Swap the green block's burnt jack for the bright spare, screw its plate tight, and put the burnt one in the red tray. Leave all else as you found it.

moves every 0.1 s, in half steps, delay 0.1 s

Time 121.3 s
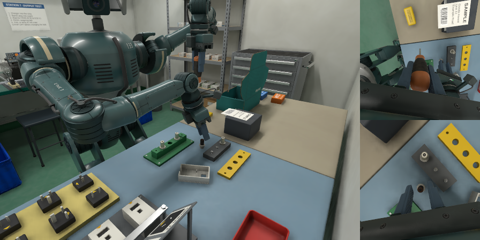C525 R523584403532594511534500406031e447543350 L517536440500600500548500412029e532491514

R572488499
R559494498
R537496499
R516500500
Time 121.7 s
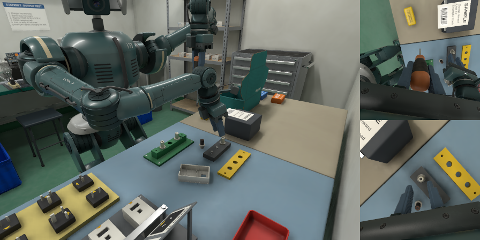C525 R536580402532594511534500406031e455539358 L517536441500600500548500412029e532491514

R506500499
hold
hold
R500506502
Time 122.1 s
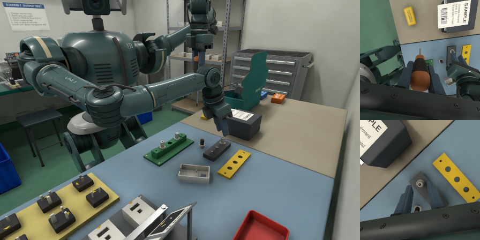C525 R539580402532594511534500406031e456539359 L517536440500600500548500412029e532491514

R500514502
R503524503
R503532503
R505532503
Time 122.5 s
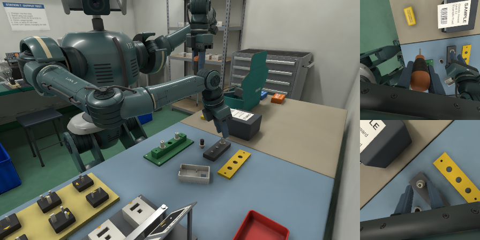C525 R539583403532594512534500406031e456540360 L517536440500600500548500412029e532491514

R504528501
R502520501
R500512502
hold
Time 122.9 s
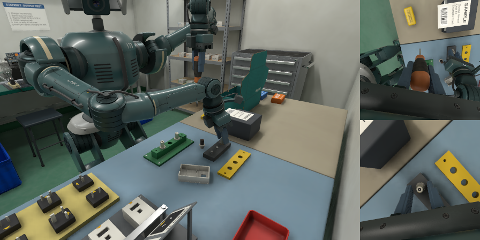C525 R540589403532594511534500406031e456543361 L517536440500600500548500412029e532491514

hold
R500500500500500500470
hold
hold
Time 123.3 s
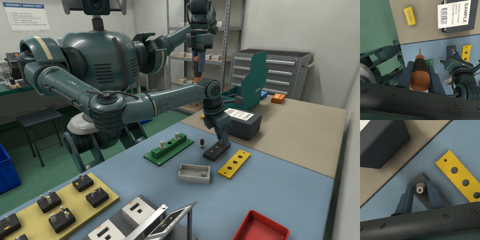C525 R540590403532594511534500406029e456543361 L517536440500600500548500412029e532491514

hold
hold
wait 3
R500492500
R500482500
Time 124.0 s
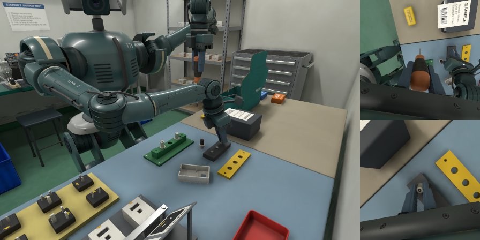C525 R540590403532594511534500406013e456543361 L517536440500600500548500412029e532491514

R502468500
R500458500
R494454499
R485456498
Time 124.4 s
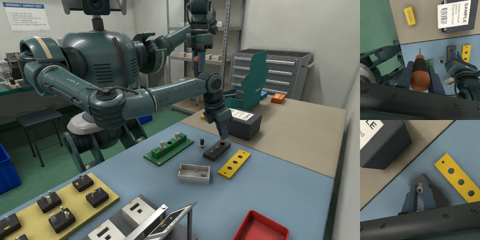C525 R540583403532594512534500406013e456540361 L517536440500600500548500412029e532491514

R460466497
R433478494
R411490491
R397498492
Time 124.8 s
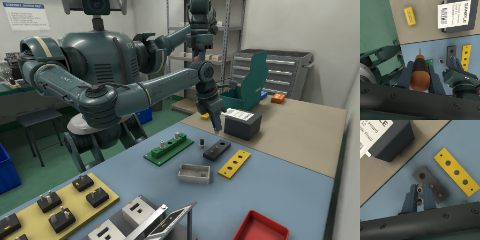C525 R531576403533594511534500406013e452537354 L517536441500600500548500412029e532491514

R391500494
R393500493
R395502493
R399506492
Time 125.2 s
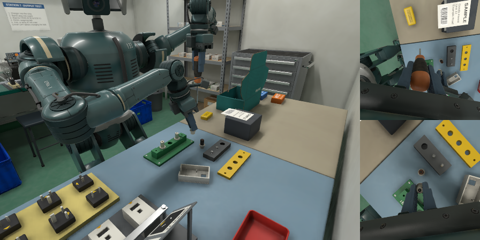C525 R509575401533594511533499406013e440540342 L517536440500600500548500412029e532491514

R422514494
R450522498
R475526500
R492520500500500502500
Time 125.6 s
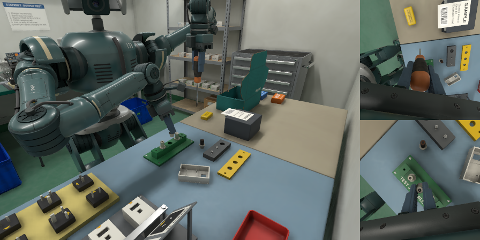C525 R492578400533594511534499406013e429542335 L517536440500600500548500412029e532491514

R500512498
hold
R500500500
hold
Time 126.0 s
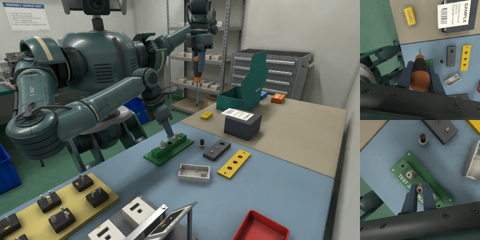C525 R491581400532594511533500406013e428544335 L517536440500600500548500412029e532491514

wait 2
R500502500
R500506500
R500510500
R500514500
R500516500
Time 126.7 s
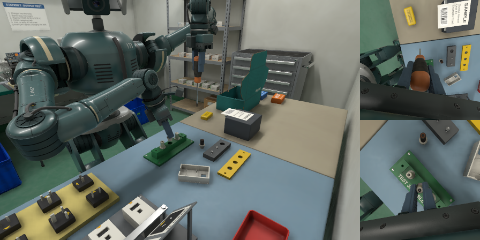C525 R491582400532594511534500406013e428544335 L517536440500600500548500412029e532491514

R500516500
R500516500
R500514500
R500512500
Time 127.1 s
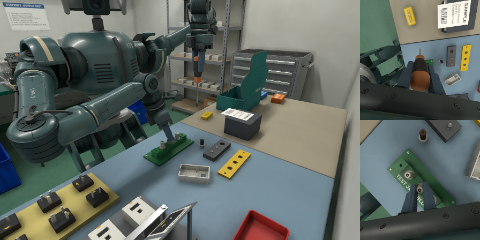C525 R491585400532594511533500406013e427546336 L517536440500600500548500412029e532491514

hold
R500502500
R500500500500500500518
hold
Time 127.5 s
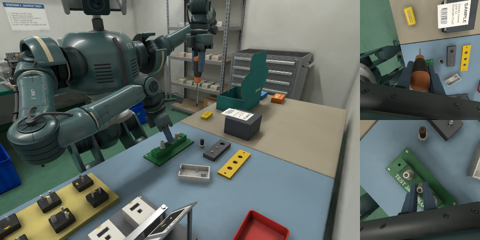C525 R491587400532594511533500406013e427547336 L517536440500600500548500412029e532491514

hold
R500502502
hold
R500500500
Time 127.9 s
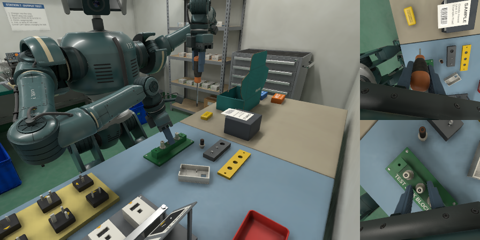C525 R492587400532594511533500406031e427547336 L517536440500600500548500412029e532491514

hold
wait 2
R500490500
R500480500500500500526
R504466499
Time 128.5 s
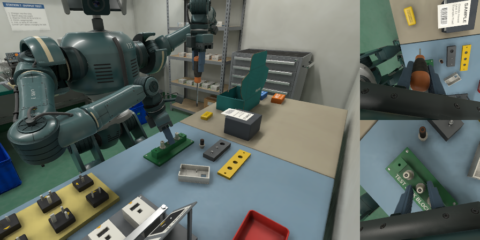C525 R492586400532594511533500406031e427547336 L517536440500600500548500412029e532491514

R511458495500498500500
R530466488498492500500
R552480479499484502500
R577498469497478505500
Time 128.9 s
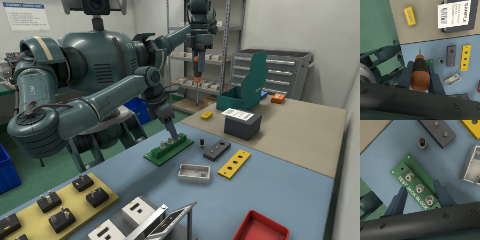C525 R494579399532594512536499407057e430542336 L517536440500600500548500412029e532491514

R594510463497474505500
R599516459497472505500
R599516457497472505500
R597514458495472503500
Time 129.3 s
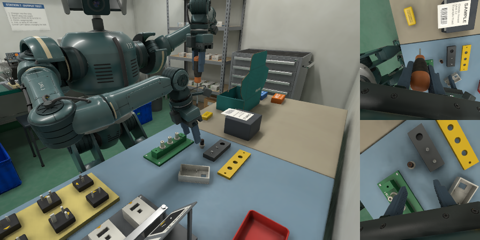C525 R511579392526595515550500414057e438540341 L517536440500600500548500412029e532491514

R595514460495474503500
R586514464497476503500
R577512469497478503500
R565508472497482503500
